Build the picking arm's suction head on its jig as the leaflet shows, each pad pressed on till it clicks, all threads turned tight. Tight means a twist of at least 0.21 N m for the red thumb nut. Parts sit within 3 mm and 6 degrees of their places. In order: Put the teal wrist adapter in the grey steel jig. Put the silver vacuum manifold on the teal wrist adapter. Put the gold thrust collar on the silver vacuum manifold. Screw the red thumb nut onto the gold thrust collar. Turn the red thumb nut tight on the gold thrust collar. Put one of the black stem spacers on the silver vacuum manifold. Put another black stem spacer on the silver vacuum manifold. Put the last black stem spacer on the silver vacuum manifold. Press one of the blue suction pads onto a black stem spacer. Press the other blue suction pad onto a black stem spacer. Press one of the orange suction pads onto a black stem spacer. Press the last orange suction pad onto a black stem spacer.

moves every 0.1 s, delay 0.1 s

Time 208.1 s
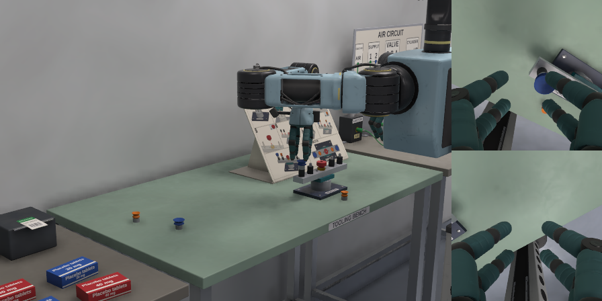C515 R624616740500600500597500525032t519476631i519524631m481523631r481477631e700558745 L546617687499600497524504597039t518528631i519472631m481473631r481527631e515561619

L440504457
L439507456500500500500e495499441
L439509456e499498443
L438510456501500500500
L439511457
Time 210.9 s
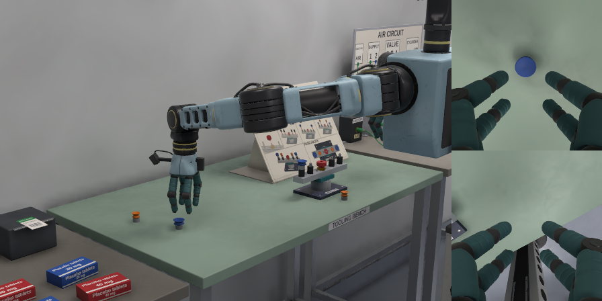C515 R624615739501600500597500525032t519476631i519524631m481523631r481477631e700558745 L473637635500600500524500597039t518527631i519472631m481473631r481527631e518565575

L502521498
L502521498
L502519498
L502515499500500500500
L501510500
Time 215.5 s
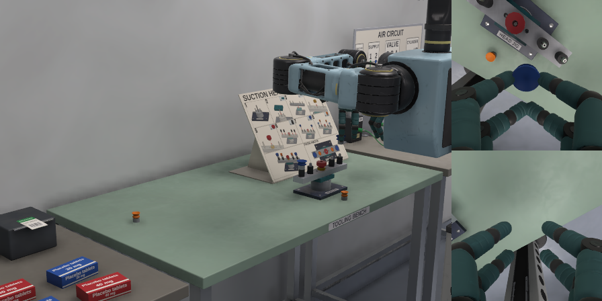C515 R624616740501600500597500525032t519476631i519524631m481523631r481477631e699558745 L590613715500600499516501599020t518518629i519481631m481495625r481505625e541559657

hold
L500501499
Lt501474486i499543469
hold
hold
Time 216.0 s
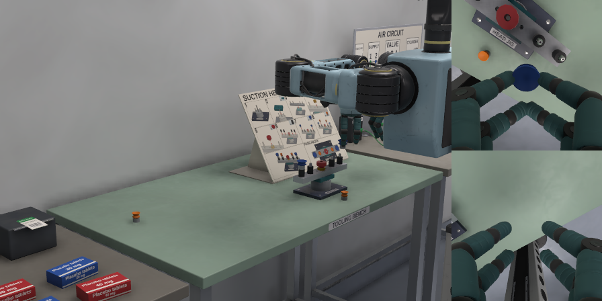C515 R624615740500600500597500525032t519476631i519524631m481523631r481477631e700558745 L590615716500600500516500599021t519518629i519481631m481495625r481505625e541560657

hold
L499500497
hold
L499500497
hold
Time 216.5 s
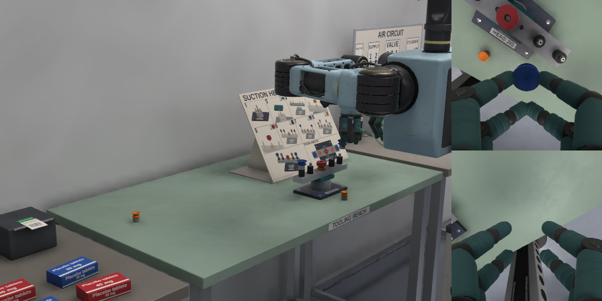C515 R624616740500600500597500525032t519476631i519524631m481523631r481477631e699558745 L590615716500600501516499599021t519518629i519481631m481495625r481505625e541560657

hold
hold
B503501495
B510506481
B520511462
B528514448
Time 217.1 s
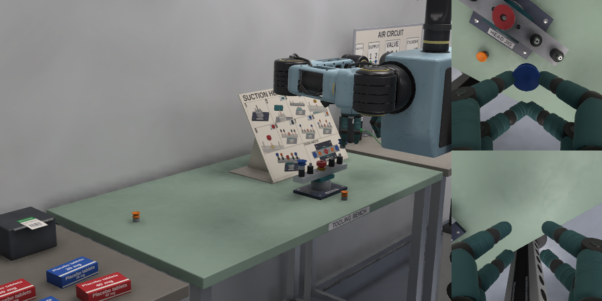C515 R626615741500600500598500520032t519476631i519524631m481523631r481477631e701558743 L591615719500600501521499598021t519518629i519481631m481495625r481505625e537560662

B531515445
B527513452
Lt499474487 B517509468
hold
hold
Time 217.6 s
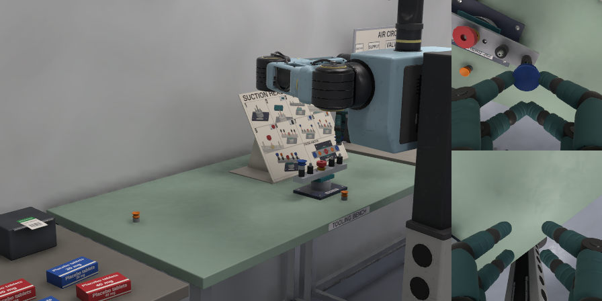C515 R628616746501600499600499506032t519476631i519524631m481523631r481477631e704558736 L590615729500600500534500594021t518518629i519481631m481495625r481505625e531560680

hold
hold
hold
hold
hold
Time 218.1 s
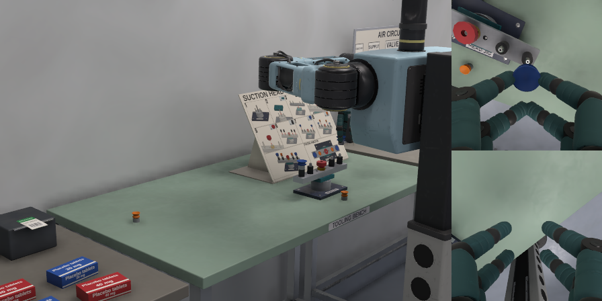C515 R628616745501600499600499507032t519476631i519524631m481523631r481477631e704558736 L590615728500600500534500594021t518518629i519481631m481495625r481505625e531560679

hold
hold
hold
hold
hold
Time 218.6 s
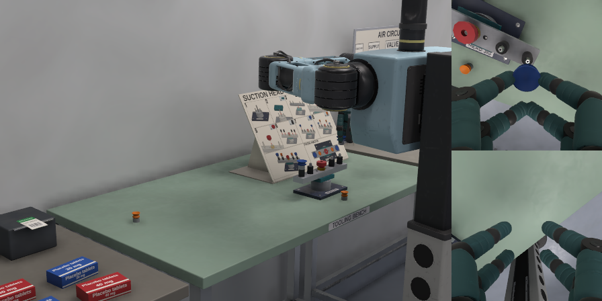C515 R629615745500600500600500507032t519476631i519524631m481523631r481477631e704558736 L591615728500600500534499594021t518518629i519481631m481495625r481505625e531560679

L500507499499500501500
L500514500498500502500
L500519500497500502500
L499520501497500502500
L499518500
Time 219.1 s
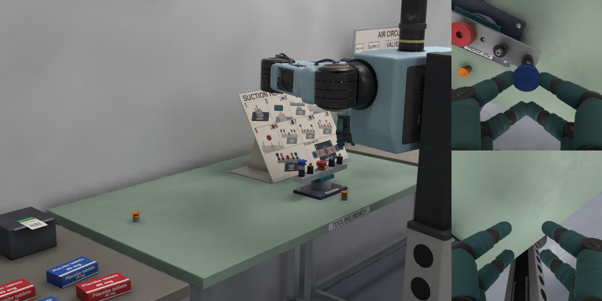C515 R629615745500600500600500507032t519476631i519524631m481523631r481477631e704558736 L591620728498600497534503594021t518518629i519481631m481495625r481505625e533562680

L499516499
L500512499
L500509498
L500507498
L500508498
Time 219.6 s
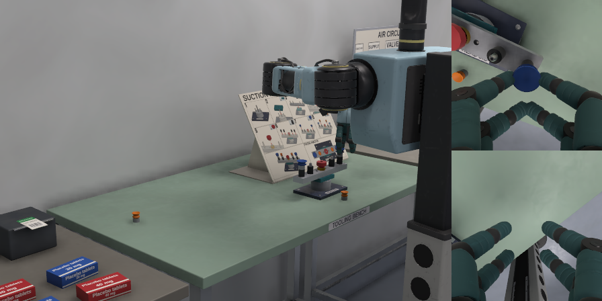C515 R629615745500600500600500507032t519476631i519524631m481523631r481477631e704558736 L590625729497600497534504594020t518518629i519482630m481495625r481505625e534564680

L500509499
L499509499
Lt501472486i500541472
hold
hold
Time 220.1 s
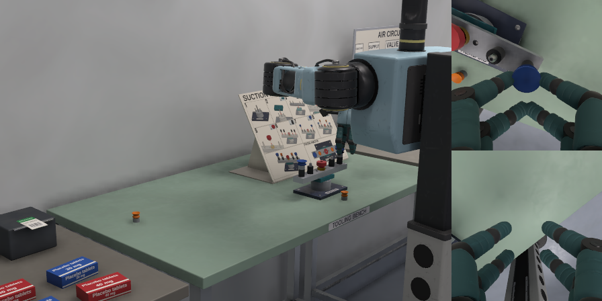C515 R629615745500600500600500507032t519476631i519524631m481523631r481477631e704558736 L591625729497600497534504594020t518518629i519481630m481495625r481505625e535564681

L499504498
L499500498
L499498498
L499497498
hold
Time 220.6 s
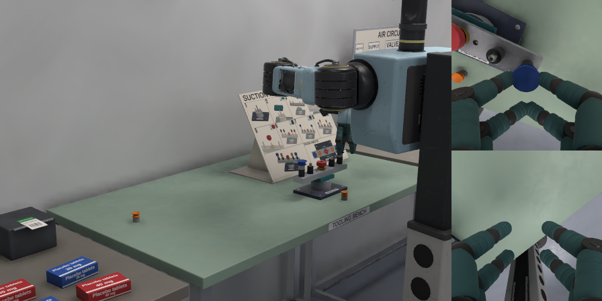C515 R629616745500600500600500507032t519476631i519524631m481523631r481477631e704558736 L591625729497600497534504594020t519518629i519481630m481495625r481505625e534564680

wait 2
Lt500485494i500524489m500514492r500486492
Lt500499500i500499500m500501500r500501500
Lt500502500i500498500m500498500r500502500
Lt500504500i500496500m500496500r500504500
Lt500504500i500497500m500496500r500503500
Li500497500
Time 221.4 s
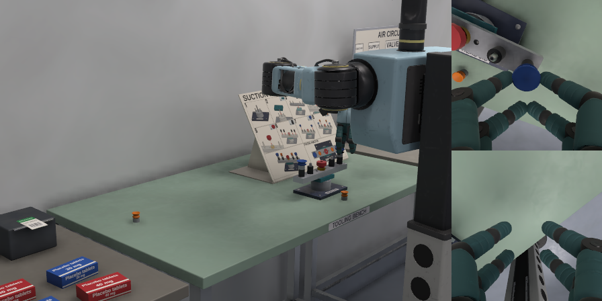C515 R629615745500600500600500507032t519476631i519524631m481523631r481477631e704558736 L590625728498600497534504594028t519522629i519478630m481492626r481508626e534564680

Lt500501500i500499500m500495501r500505501
Lt500501501i500499500m500489503r500511503
Lt500501501i500499500m500487504r500512504
Lt500502502m500488504r500511504
R499494498 L500496499i500499501r500508503
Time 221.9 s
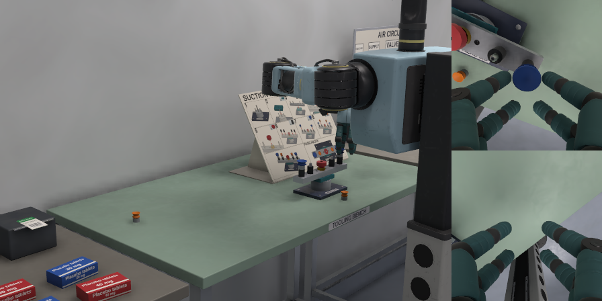C515 R629615745500600500600500507032t519476631i519524631m481523631r481477631e704558736 L590625728497600496534504594033t519524630i519475630m481481629r481519629e534564680

R499484497 L500491499m500495501
R495471493 L496485496
R489460485 L488480492
R479456474 L475481485r500501500
R469459461 L459485477500499500500
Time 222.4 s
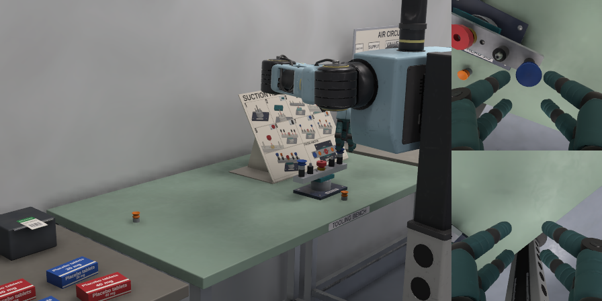C515 R627606743500600500600500506032t519476631i519524631m481523631r481477631e701554738 L589620727497600497534504594035t519526632i519474631m481474631r481525631e530561679

R460469450e456461525 L446491470
R454480443 L438495465500498500500
R453493440 L435499463
R453503439 L434501462500498500500
R454513439499500501500e420470512 L434503462
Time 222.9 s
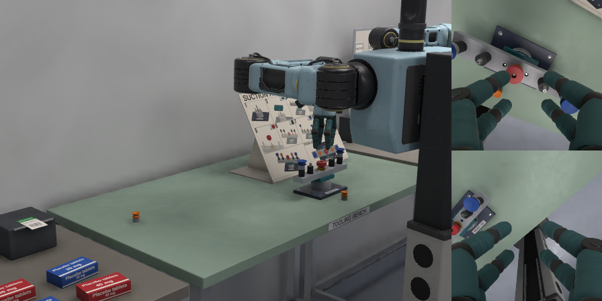C515 R610596722501600501600499507032t519476631i519524631m481523631r481477631e677537748 L565617715498600498532502595035t519526632i519474631m481474631r481526631e508560662

R454522441e415476505 L434504462
R457532444 L434505462499499500500
R460541448 L434506462
R466550454 L434507463500498500500
R472558462 L435507463
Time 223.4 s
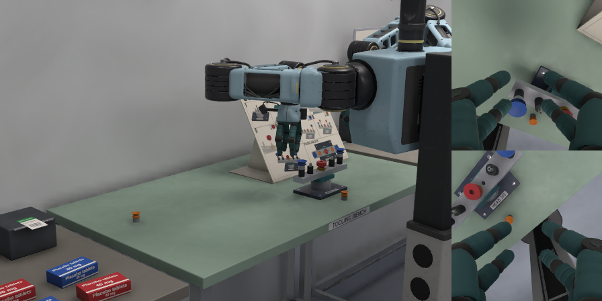C515 R591607699501600501600498507032t519476631i519524631m481523631r481477631e641532747 L538618699499600498531502595035t519526632i519474631m481474631r481526631e494561634

R481561472 L435508463500498500500
R489559482 L435508463
R495550490 L435508463
R498539495e481518496 L435508463500499501500
R500525497 L436509464500498501500
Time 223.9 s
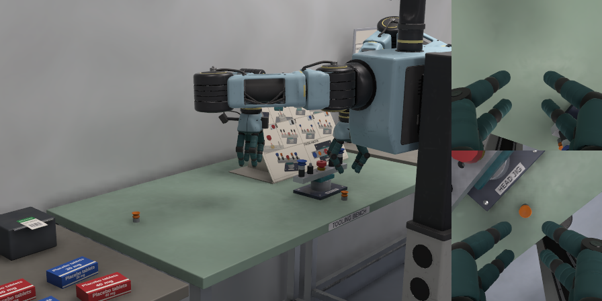C515 R584631689501600500600499507032t519476631i519524631m481523631r481477631e623542744 L510622684500600499529501596035t519526632i519474631m481474631r481526631e493562608

R501513499 L436509463
L436510463
L435510464500499501500
L435510464500498500500
L435511464
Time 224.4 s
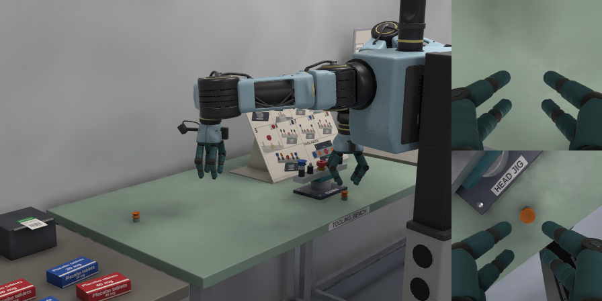C515 R584636689500600500600500507032t519476631i519524631m481523631r481477631e621543744 L482626668500600499527501596035t519526632i519474631m481474631r481526631e497562593

L436511464
L437513464500499501500
L439513466
L445514469501498502500
L455514475
